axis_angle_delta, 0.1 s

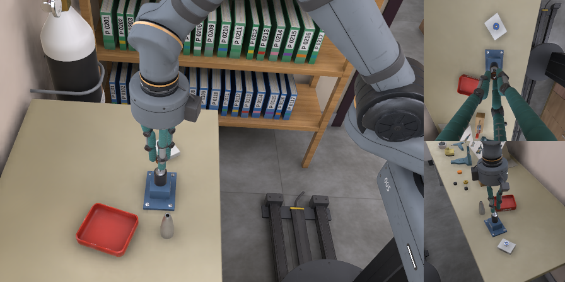R 552 -142 123, -1 0 -100, -72 -70 1, 17. Camera 511 371 781, -7 -65 -76, -100 0 10

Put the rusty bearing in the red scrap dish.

position: 0.1 0.1 1.2; rotation: 0.41 -0.90 -0.15 0.2; gripper: 0.0
